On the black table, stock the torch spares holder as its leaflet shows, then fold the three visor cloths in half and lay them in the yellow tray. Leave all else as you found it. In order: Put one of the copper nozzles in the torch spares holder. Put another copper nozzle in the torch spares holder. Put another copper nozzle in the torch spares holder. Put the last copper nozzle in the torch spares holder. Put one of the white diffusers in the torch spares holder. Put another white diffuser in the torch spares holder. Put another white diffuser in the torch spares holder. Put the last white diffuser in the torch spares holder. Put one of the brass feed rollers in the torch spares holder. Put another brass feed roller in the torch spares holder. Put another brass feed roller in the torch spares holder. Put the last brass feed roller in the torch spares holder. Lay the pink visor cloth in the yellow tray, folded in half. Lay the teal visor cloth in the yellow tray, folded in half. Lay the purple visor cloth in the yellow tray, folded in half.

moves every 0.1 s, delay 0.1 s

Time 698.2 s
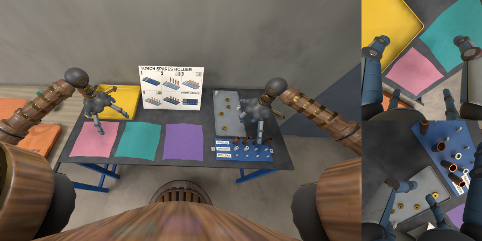C559 R604683360500600499401500490036t500472678i646500658m500528679r354500658e661608273 L394672358500600500600500497196t500610679i610500679m500390679r390500679e341610269

R503500536
R503499536
R503499536e489493530
R503499536e488492530
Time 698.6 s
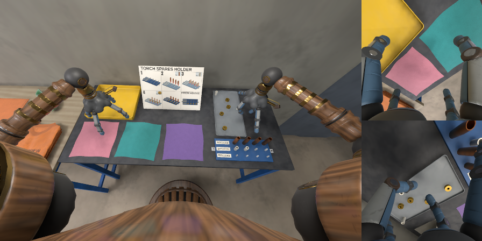C559 R605684376500600499401500490036t500472678i646500658m500528679r354500658e656607286 L394672358500600500600500497196t500610679i610500679m500390679r390500679e341610269

R503500534
R502503533
R502509529
R502517524
